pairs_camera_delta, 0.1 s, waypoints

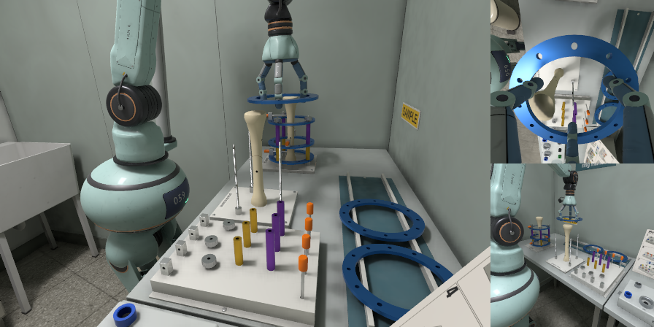R 95 -171 702, 6 94 33, 73 18 -66, 105, tips 0 -58 147, 53 31 151, -54 31 150. Base. Camera 349, -6 -94 -33

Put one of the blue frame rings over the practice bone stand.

position x=-65 y=+15 z=-14 rotation rx=+0.0 ry=+2.6 rz=+1.0 grip=+37 thumb thumb_x=+0 thumb_y=-42 thumb_z=-14 index index_x=+46 index_y=+27 index_z=-27 middle middle_x=-45 middle_y=+28 middle_z=-27 | base forward=+0 left=+0 turn_left=+0.0
